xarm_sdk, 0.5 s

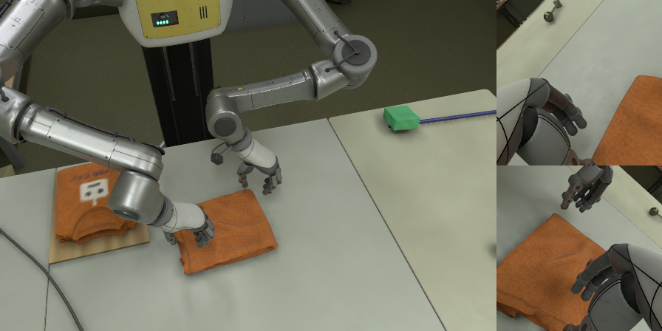R 629 -136 96, 0 -15 -99, 0 99 -15, 40, tips 14 23 134, 25 79 135, 7 79 135, -11 79 131. L 532 72 81, -5 -13 -99, -45 -88 13, 40, tips 14 -23 134, 24 -79 135, 6 -79 135, -11 -79 131. Base. Camera 1101 -144 905, -60 21 -77, 32 95 0
right.set_servo_cartesian([629.2, -135.9, 95.7, -171.2, 0.0, -179.8])
right.set_gripper_position(328)
right.move_thumb(14.0, 22.6, 133.8)
right.move_index(25.1, 79.0, 135.3)
right.move_middle(6.6, 78.7, 135.1)
right.move_ring(-11.2, 79.2, 131.5)
left.set_servo_cartesian([532.2, 72.5, 80.8, 172.3, -0.7, -26.8])
left.set_gripper_position(327)
left.move_thumb(14.0, -22.8, 134.0)
left.move_index(24.3, -79.1, 135.2)
left.move_middle(6.5, -78.7, 135.1)
left.move_ring(-11.3, -79.5, 131.1)
base.move(0.0, 0.0, 0.0)

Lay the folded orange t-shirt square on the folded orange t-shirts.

right.set_servo_cartesian([646.1, -60.8, 96.7, -172.2, -0.1, -175.8])
right.set_gripper_position(329)
right.move_thumb(14.1, 22.2, 133.8)
right.move_index(24.7, 79.2, 135.2)
right.move_middle(6.6, 78.8, 135.2)
right.move_ring(-11.1, 79.2, 131.6)
left.set_servo_cartesian([528.1, 69.1, 74.7, 172.4, -1.7, -24.3])
left.set_gripper_position(330)
left.move_index(24.3, -79.4, 135.8)
left.move_middle(6.5, -78.5, 135.0)
